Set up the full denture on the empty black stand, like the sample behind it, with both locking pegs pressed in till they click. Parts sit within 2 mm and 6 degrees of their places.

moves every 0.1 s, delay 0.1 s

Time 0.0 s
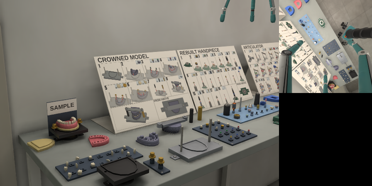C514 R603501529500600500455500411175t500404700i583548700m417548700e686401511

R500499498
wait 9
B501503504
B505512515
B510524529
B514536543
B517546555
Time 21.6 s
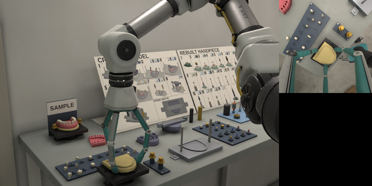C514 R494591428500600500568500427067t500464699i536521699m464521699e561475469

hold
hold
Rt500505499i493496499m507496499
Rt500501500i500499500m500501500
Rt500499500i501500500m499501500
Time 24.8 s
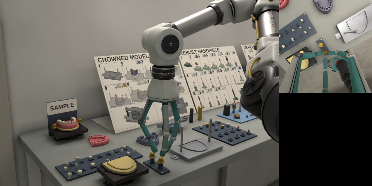C514 R520588439500600500592500460022t500482699i515509699m485509699e597486475

R500508499
R501513498
R501515498
R501511499
R501506499
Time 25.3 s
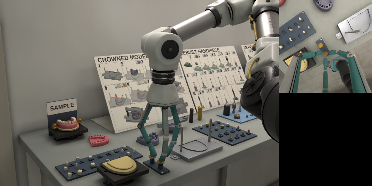C514 R520592439500600500592500460025t500481699i517510700m484509699e595487476

hold
hold
hold
Rt500502500i497498500m502499500
Rt500505500i495497500m503498500
Rm503498500
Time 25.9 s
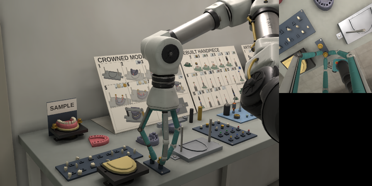C514 R520594439500600500592500460022t500483699i515509700m485509699e594488477

Rt500505500i495497500m503498500
Rt500505500i495497500m503498500
Rt500505500i495497500m503498500
Rt500499500i499499499m504498500
Rt500504498i493496497m506497498
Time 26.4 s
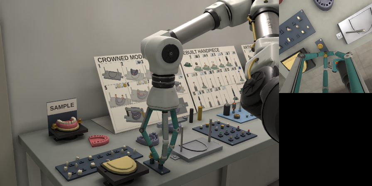C514 R521594439500600500592500460011t500489700i510506700m489506700e594488477

Rt500510496i487492494m511494495
hold
Rm511494495
hold
Rm510493496
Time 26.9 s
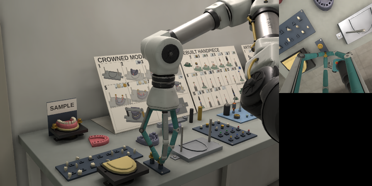C514 R521594439500600500592500460008t500490699i509505699m490506699e594488477

hold
hold
R500490499
R500481499
R497471498
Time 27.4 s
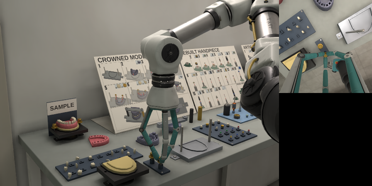C514 R520593440500600500592500460008t500490699i509505699m490506699e594488477

R491469496
R475476493
R460487490
R455499489
R461506490
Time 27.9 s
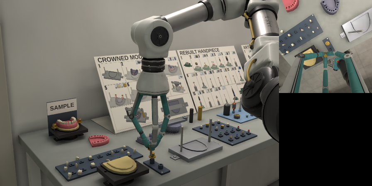C514 R511583437500600500592500460008t500490699i509505699m490506699e590486476

R476506493t500509497i487494495m512493495
hold
R497500498
hold
hold
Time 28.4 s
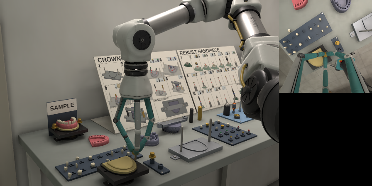C514 R503585436500600500592500460008t500490699i508505699m490506699e577486478

R501500498
R501501498
R501502498
R500504498
R500505498t500510496i485493494m514492494
R500506499t500512496i483492493m515490493
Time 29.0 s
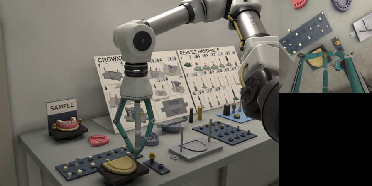C514 R503586436500600500592500460008t500490699i509505699m490506699e576487478

Ri483491493m516490493
hold
R501500498
hold
hold
R500503498
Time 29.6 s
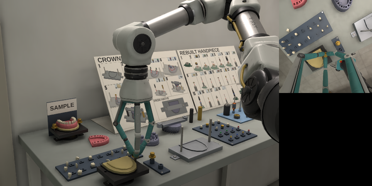C514 R503588436500600500592500460008t500490699i508505699m490506699e576487479

R500505498
R501508498
R500509499
R501509499
hold
R501504498
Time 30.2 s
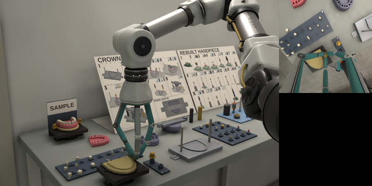C514 R503589436500600500592500460008t500490699i509505699m490506699e575488479

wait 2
R501502498
R501500498
R501498498
R501497498
hold
